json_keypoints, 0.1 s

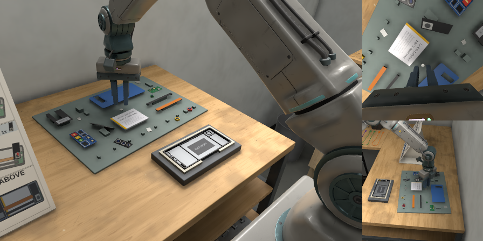R 669 -9 41, -1 0 -100, 65 76 0, 18. Camera 33 378 479, 59 -58 -56, -67 -74 7
{"arm": {"points": [669.9, -9.3, 161.1, 656.7, -23.5, 41.2, 681.1, 5.2, 41.0]}}

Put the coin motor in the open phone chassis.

{"arm": {"points": [669.8, -9.2, 152.9, 656.8, -23.3, 33.0, 681.2, 5.3, 32.9]}}
